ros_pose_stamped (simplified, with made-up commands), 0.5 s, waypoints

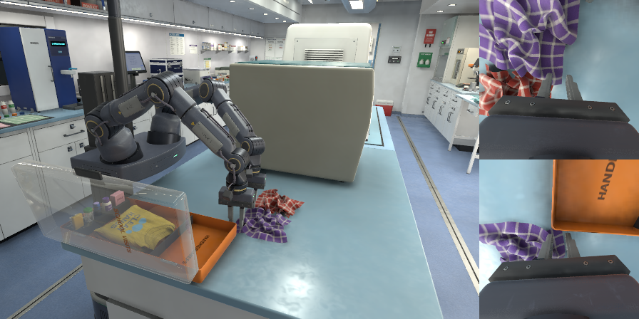R 599 -218 32, 0 1 -100, -99 -17 0, 24. L 593 -82 32, 0 -12 -99, -99 -16 2, 27. Base. Camera 932 -1031 579, -35 87 -34, 93 38 2
right_pose: {position: {x: 0.5992, y: -0.2178, z: 0.0319}, orientation: {x: -0.763, y: 0.646, z: 0.003, w: 0.002}}
right_gripper: {position: 0.0237}
left_pose: {position: {x: 0.5928, y: -0.0820, z: 0.0323}, orientation: {x: 0.762, y: -0.645, z: 0.038, w: 0.046}}
left_gripper: {position: 0.0272}
base: {forward: 0.0000, left: 0.0000, turn_left: 0.000}

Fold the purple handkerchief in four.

right_pose: {position: {x: 0.5986, y: -0.2176, z: 0.0175}, orientation: {x: -0.763, y: 0.646, z: 0.002, w: 0.002}}
left_pose: {position: {x: 0.5928, y: -0.0820, z: 0.0184}, orientation: {x: 0.762, y: -0.645, z: 0.039, w: 0.046}}
base: {forward: 0.0000, left: 0.0001, turn_left: 0.000}
